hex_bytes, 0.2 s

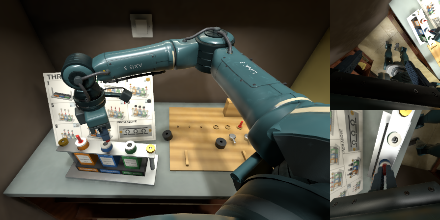R -180 362 299, 0 100 0, 44 1 -90, 8. L -381 8 17, 0 100 0, 82 0 58, 110. Base. Head -35 41. Camera 550, 0 66 75, 100 0 0

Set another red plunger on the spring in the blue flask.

7E47FB809800800800F04800800800800800800000800800800800800
